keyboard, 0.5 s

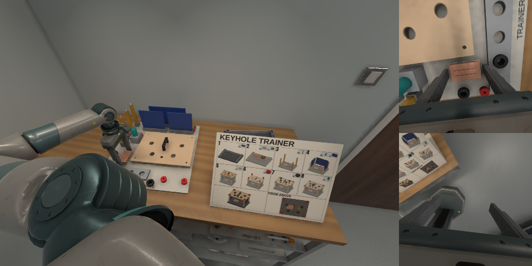R 464 218 23, 0 100 0, 68 0 -74, 128. L -381 607 518, 0 100 0, -11 0 -99, 88. Base. Head 47 41. Camera 633, 0 66 75, 100 0 0

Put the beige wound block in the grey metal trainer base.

L> r1 s1 x19
